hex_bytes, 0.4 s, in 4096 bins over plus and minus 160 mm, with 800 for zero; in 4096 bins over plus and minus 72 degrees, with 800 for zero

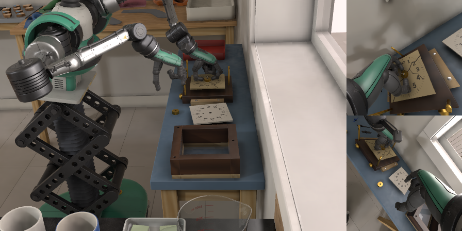R -45 558 1271, 1 100 0, 94 -1 34, 47, tips 15 4 123, 15 89 124, 7 44 74, -10 40 66, -21 39 59. L 86 656 1499, -1 100 1, -100 0 -8, 16, tips 17 -25 106, 17 -68 108, 6 -45 65, -10 -43 57, -22 -41 51. Base. Camera 1552, -3 47 88, 100 7 0

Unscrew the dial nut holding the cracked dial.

8008008008008008008198008008008008008008008008008008008008008008008077E6808802802C60D3180080080080A80C7F580080883F80182083A80880983C800800800
